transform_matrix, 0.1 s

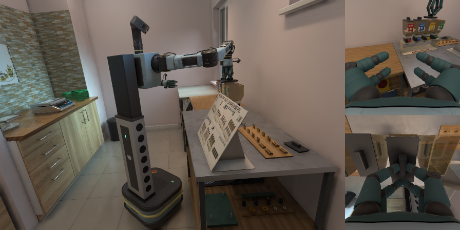R 480 -453 316, -1 0 -100, -72 -69 1, 8, tips 19 -11 130, 19 13 130, -19 5 128, -19 -5 128. L 490 62 247, 42 -90 -14, -91 -42 0, 48, tips 19 32 115, 19 -32 115, -19 -32 115, -19 32 115. Base. Camera -777 -1083 494, 68 67 -30, 68 -73 -9
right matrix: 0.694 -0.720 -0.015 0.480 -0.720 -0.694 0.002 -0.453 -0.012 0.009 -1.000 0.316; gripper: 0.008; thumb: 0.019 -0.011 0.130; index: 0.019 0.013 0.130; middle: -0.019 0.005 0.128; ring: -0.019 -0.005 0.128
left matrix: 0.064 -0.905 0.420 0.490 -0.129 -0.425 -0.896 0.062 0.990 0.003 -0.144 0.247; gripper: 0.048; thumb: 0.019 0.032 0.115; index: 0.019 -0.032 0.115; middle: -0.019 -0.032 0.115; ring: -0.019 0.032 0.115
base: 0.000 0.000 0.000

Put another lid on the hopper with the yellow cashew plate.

right matrix: 0.690 -0.724 -0.004 0.483 -0.724 -0.690 -0.010 -0.458 0.004 0.009 -1.000 0.314; gripper: 0.000; thumb: 0.019 0.004 0.123; index: 0.019 -0.011 0.117; middle: -0.019 -0.012 0.118; ring: -0.019 0.011 0.118
left matrix: 0.064 -0.906 0.419 0.490 -0.129 -0.424 -0.896 0.062 0.990 0.003 -0.144 0.247; gripper: 0.047; thumb: 0.019 0.033 0.116
